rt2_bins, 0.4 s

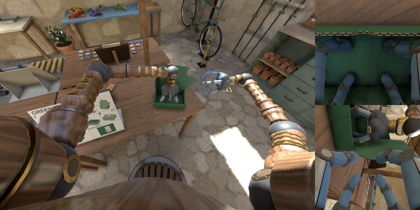R 736 -283 962, -2 97 -22, 70 17 69, 58, tips 0 -40 178, 37 0 177, 0 37 178, -37 0 177. L 661 -34 821, 0 0 -100, -72 69 0, 99, tips 0 59 179, 60 0 179, 0 -59 179, -60 1 178. Base. Camera 109 5 1541, 56 6 -83, 10 -99 0

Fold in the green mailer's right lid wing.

0 133 126 128 135 128 128 176 128 129 128 131 128 129 128 130 129 125 128 129 129 128 123 128 128 128 125 128 128 128 128 128 128 128 128 128 128 127 128 128 128 128
